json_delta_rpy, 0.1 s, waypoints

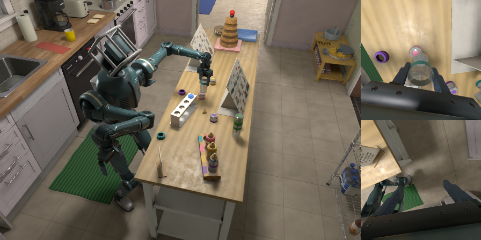R 349 -395 254, 0 -1 -100, 16 -99 1, 110. L 294 579 152, 0 1 -100, 99 -12 0, 53. Base. Camera 1091 -897 1297, -42 61 -67, 83 56 0

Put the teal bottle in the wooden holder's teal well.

{"right": {"position": {"x": 0.2, "y": -0.7, "z": 0.4}, "rotation": {"roll": 0.1, "pitch": 0.0, "yaw": -0.8}}, "left": {"position": {"x": 58.4, "y": -85.1, "z": -2.2}, "rotation": {"roll": -0.2, "pitch": -0.3, "yaw": 1.8}, "grip": 0.42}, "base": {"forward": -0.3, "left": 0.6, "turn_left": 0.0}}
